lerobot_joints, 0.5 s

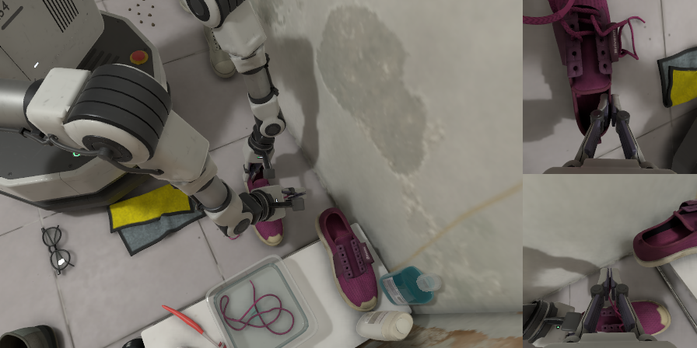R joints 106 -8 87 128 -46 48, 685 -55 201, 55 62 -55, 47 -78 -41, 2. L joints 96 -20 75 52 -30 -88, 538 6 63, -11 -35 -93, -85 -45 27, 4. Torso joints 30. Camera 648 -360 947, -8 40 -91, 95 32 5
{"right_j1.pos": 105.6, "right_j2.pos": -7.9, "right_j3.pos": 87.4, "right_j4.pos": 127.8, "right_j5.pos": -45.5, "right_j6.pos": 48.0, "right_grip.pos": 2, "left_j1.pos": 96.2, "left_j2.pos": -20.0, "left_j3.pos": 74.7, "left_j4.pos": 51.9, "left_j5.pos": -30.2, "left_j6.pos": -87.7, "left_grip.pos": 4, "t1.pos": 30.1}

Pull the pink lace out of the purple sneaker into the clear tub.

{"right_j1.pos": 108.0, "right_j2.pos": -4.7, "right_j3.pos": 100.5, "right_j4.pos": 127.7, "right_j5.pos": -49.8, "right_j6.pos": 37.4, "right_grip.pos": 0, "left_j1.pos": 96.3, "left_j2.pos": -20.0, "left_j3.pos": 74.9, "left_j4.pos": 52.3, "left_j5.pos": -30.1, "left_j6.pos": -88.2, "left_grip.pos": 0, "t1.pos": 30.1}
